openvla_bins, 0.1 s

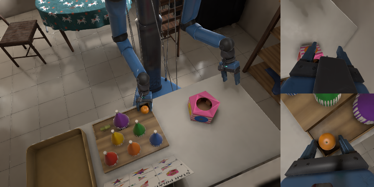R 29 100 1193, 6 83 55, -99 -1 12, 72. L 532 -76 1070, 34 81 47, 49 28 -83, 70. Base. Camera 1094, -10 -54 -84

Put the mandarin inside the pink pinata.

128 129 128 128 128 128 195 128 128 128 128 128 128 190 128 128 128
